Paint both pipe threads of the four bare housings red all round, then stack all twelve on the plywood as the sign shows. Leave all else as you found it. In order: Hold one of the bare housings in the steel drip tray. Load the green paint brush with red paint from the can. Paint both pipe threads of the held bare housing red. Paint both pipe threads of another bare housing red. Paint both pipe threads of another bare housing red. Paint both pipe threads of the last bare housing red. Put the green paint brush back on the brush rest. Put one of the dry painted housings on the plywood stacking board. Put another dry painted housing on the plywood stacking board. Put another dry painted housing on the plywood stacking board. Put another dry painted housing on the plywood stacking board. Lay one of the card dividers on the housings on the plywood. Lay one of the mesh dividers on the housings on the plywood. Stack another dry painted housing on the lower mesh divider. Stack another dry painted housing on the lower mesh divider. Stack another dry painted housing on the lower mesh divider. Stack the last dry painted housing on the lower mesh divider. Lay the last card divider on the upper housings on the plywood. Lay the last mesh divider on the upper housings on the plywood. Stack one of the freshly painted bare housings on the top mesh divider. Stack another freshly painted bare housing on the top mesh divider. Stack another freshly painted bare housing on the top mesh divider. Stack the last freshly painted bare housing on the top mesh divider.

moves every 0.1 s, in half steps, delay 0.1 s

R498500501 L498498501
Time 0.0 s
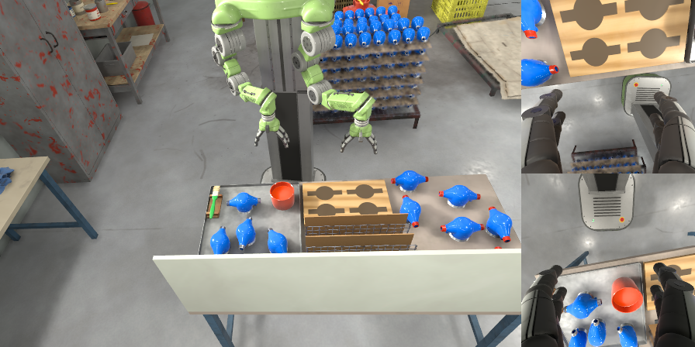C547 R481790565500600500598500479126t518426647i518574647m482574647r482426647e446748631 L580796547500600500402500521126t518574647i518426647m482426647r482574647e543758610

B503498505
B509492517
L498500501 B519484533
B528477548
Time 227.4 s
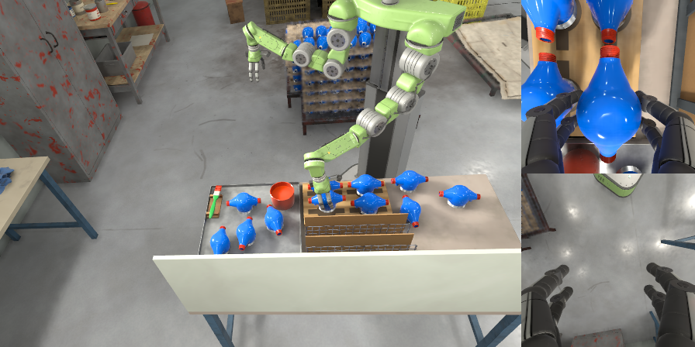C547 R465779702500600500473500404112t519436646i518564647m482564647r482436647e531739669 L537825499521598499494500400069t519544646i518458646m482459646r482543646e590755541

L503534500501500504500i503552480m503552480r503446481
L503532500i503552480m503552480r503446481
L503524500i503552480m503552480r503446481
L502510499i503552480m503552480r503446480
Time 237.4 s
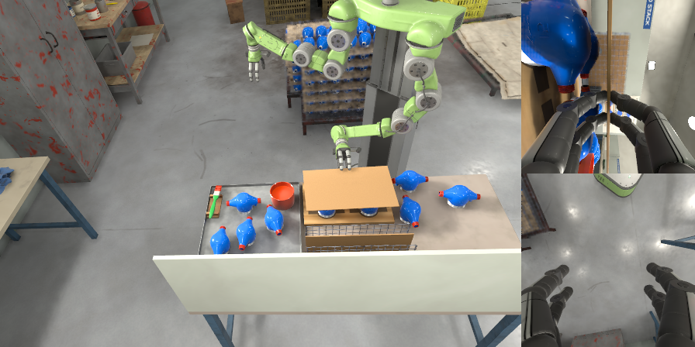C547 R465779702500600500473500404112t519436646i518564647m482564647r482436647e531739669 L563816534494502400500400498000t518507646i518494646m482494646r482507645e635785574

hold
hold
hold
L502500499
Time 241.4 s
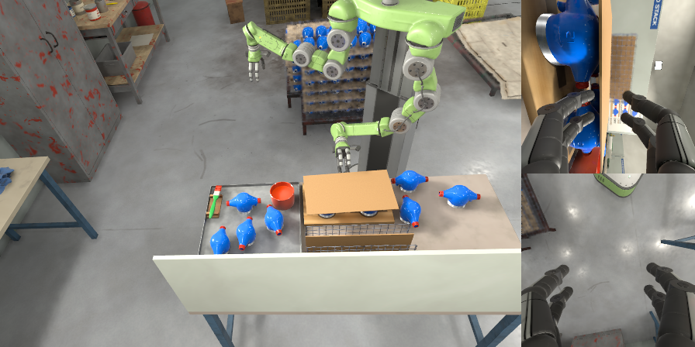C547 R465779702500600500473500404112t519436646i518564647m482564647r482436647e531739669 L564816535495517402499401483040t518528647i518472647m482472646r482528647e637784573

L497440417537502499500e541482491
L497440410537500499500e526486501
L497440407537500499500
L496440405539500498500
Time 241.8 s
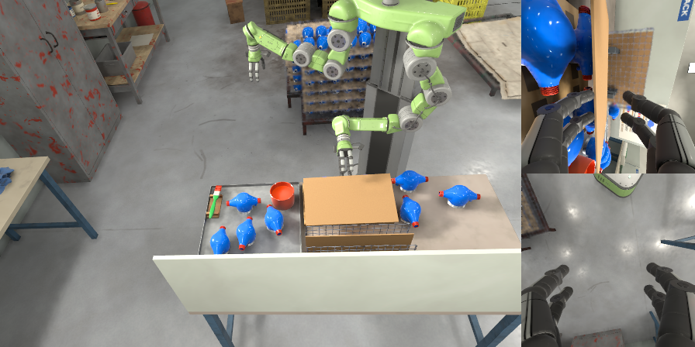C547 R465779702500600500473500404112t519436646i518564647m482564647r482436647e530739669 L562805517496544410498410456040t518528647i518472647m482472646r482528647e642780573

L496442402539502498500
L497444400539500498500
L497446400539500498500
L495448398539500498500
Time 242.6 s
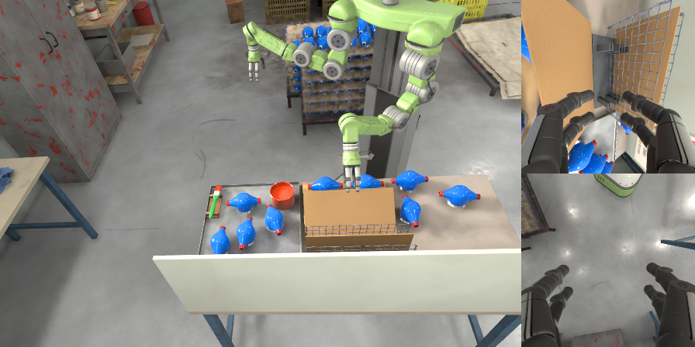C547 R465779702500600500473500404112t519436646i518564647m482564647r482436647e531739669 L560785476498585448495448415040t518528647i518472647m482472646r482528647e615764553

L498460401540500500500
L498466401540500500500
L497472404537500499500
L497482414534500499500
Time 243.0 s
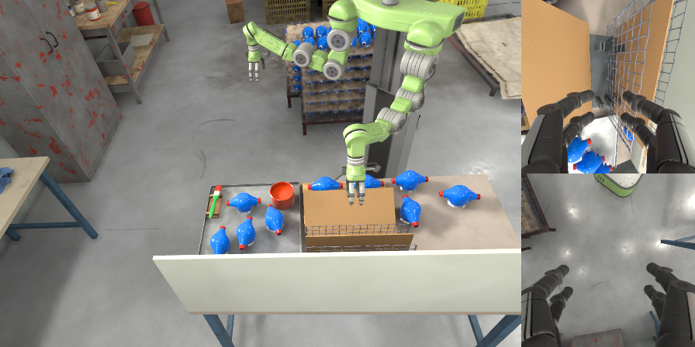C547 R465779702500600500473500404112t519436646i518564647m482564647r482436647e531739669 L559778456499597474495474404040t518528647i518472647m482472646r482528647e604744529

L499490423534500499500
L499500436530500500500
Re499498498 L500508450523500500500e479436423
L499520468516500501500
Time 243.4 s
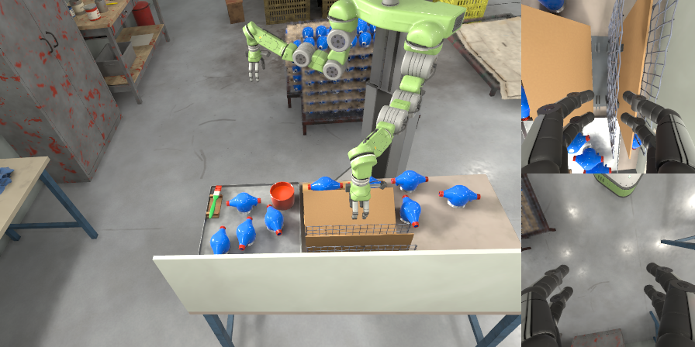C547 R465779702500600500473500404112t519436646i518564647m482564647r482436647e531739669 L559777443500600495495495400040t518528647i518472647m482472646r482528647e599726509

L499528483
L501522494
hold
hold
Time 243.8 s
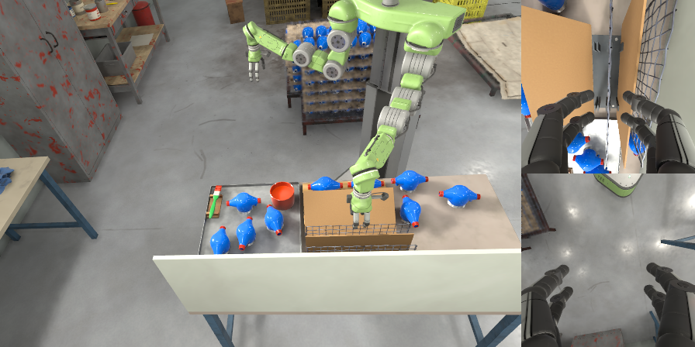C547 R465779702500600500473500404112t519436646i518564647m482564647r482436647e531739669 L558782440500600500494500400040t518528647i518472647m482472646r482528647e598725506

L501502502
L501502502
hold
hold
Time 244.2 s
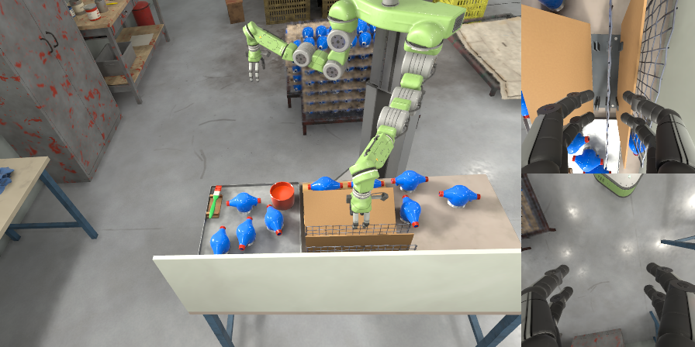C547 R465779702500600500473500404112t519436646i518564647m482564647r482436647e531739669 L558782440500600500494500400040t518528647i518472647m482472646r482528647e598725506

hold
L504498502
L505498504
hold
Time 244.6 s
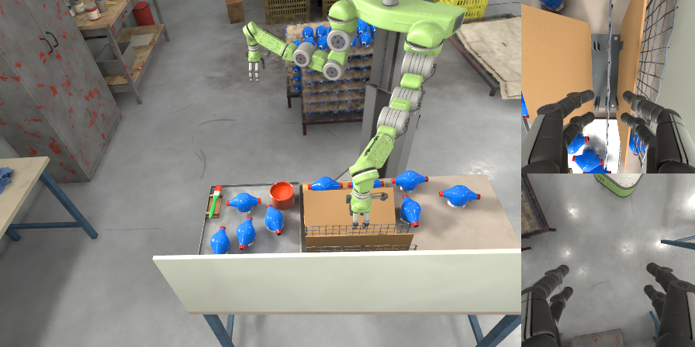C547 R465779702500600500473500404112t519436646i518564647m482564647r482436647e531739669 L558782440500600500494500400040t518528647i518472647m482472646r482528647e598725506

hold
L502492516496500501500t500499500i500501500m500501500r500499500
L503490533490500500500t500495500i500505500m500505500r500495500
L505494556483500501500
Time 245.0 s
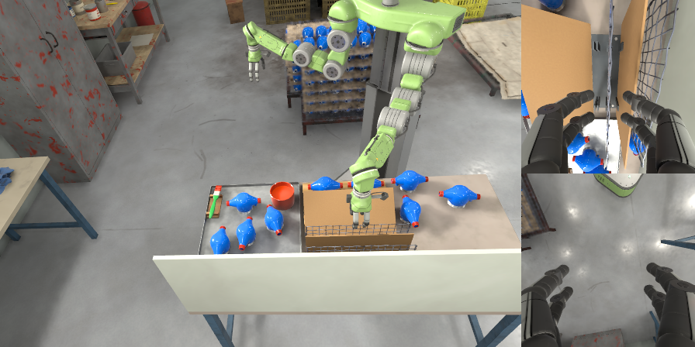C547 R465779702500600500473500404112t519436646i518564647m482564647r482436647e531739669 L558781443500600496494496400038t518527647i518473647m482473646r482527647e599729510

L506498574480500500500t500499500i500501500m500501500r500499500
L508504590476500501500t500491498i500513497m500512497r500488497
L507510602473500501500t500499500i500501500m500501500r500499500
L509516611471500502500
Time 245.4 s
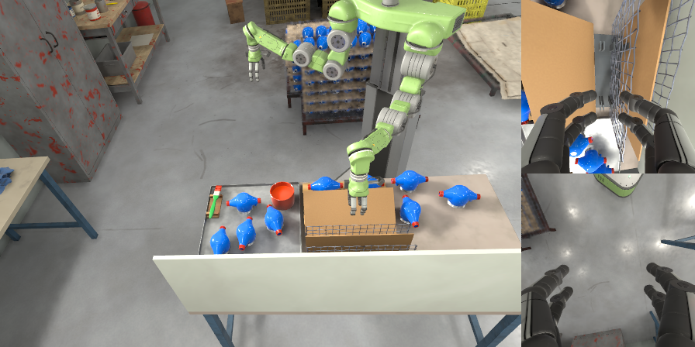C547 R465779702500600500473500404112t519436646i518564647m482564647r482436647e531739669 L559781457499598481494480402024t518521646i518480646m482480645r482520645e606746531

L509518614471500502500
L507522612471500502500
L506526611470500500500
L508532610470500500500
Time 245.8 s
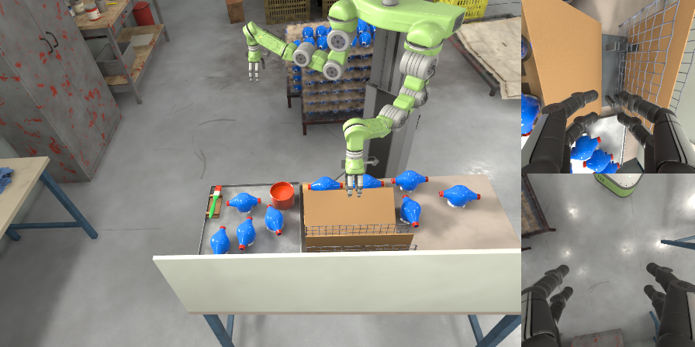C547 R465779702500600500473500404112t519436646i518564647m482564647r482436647e531739669 L560785483497590457495457410029t518523647i518477647m482477646r482523646e617760555

L508536610470500500500
L508542607468500501500
L509548604466500501500
L508554590466500501500
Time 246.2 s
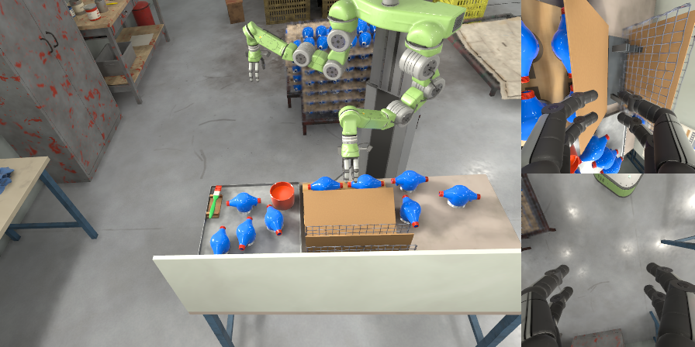C547 R465779702500600500473500404112t519436646i518564647m482564647r482436647e531739669 L561792502496579439496439421029t518523647i518477647m482477646r482523646e632770570

L505560569468500501500
L503560540472500503500
L504558512478500501500
L503548490488500501500
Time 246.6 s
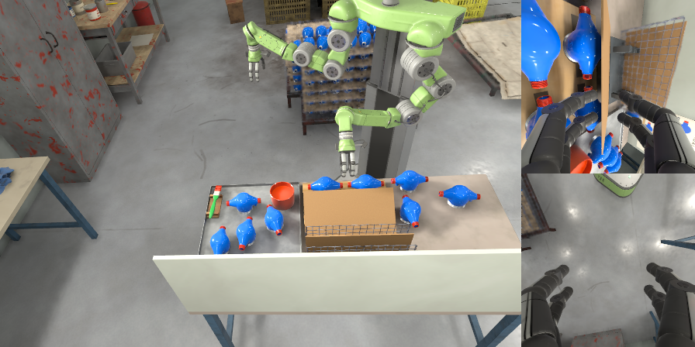C547 R465779702500600500473500404112t519436646i518564647m482564647r482436647e531739669 L562803514495564423497423437029t518523647i518477647m482477646r482523646e641775573

L500536477496500501500
L500522480
L503508490
hold
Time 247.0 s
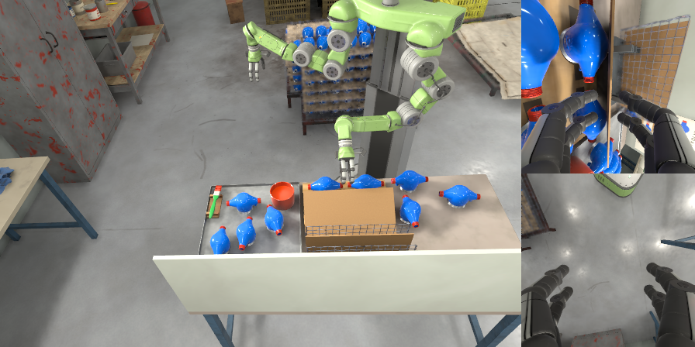C547 R465779702500600500473500404112t519436646i518564647m482564647r482436647e531739669 L562810510496561421497420439029t518523647i518477647m482477646r482523646e641776573

hold
hold
L502500499
Lt500497500i500503500m500502500r500498500
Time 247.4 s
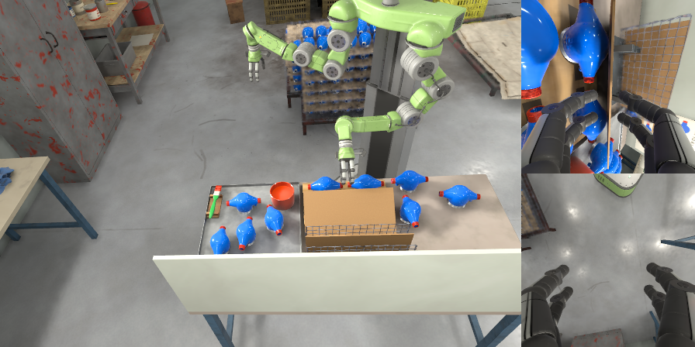C547 R465779702500600500473500404112t519436646i518564647m482564647r482436647e531739669 L562810510496561421497421439029t518523647i518477647m482477646r482523646e641776573

L502504489t500495500i500505500m500504500r500495500
L502510476t500495500i500505500m500504500
L502518466t500496500i500504500m500504500r500495500
L501522464t500497499i500505499m500504499r500495499
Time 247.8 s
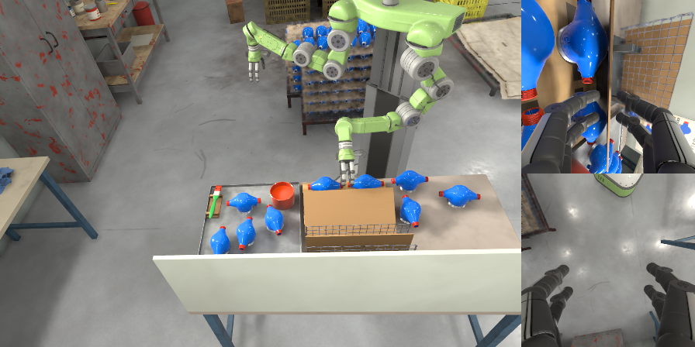C547 R465779702500600500473500404112t519436646i518564647m482564647r482436647e531739669 L562812506496561421497421439019t518517647i518482647m482481646r482518646e640777573

L501520469t500488495i500517493m500517494r500483493
L502516476t500499500i500502500m500501500r500498500
L502510486t500503502i500496502m500498502r500504502
Lt500506503i500491504
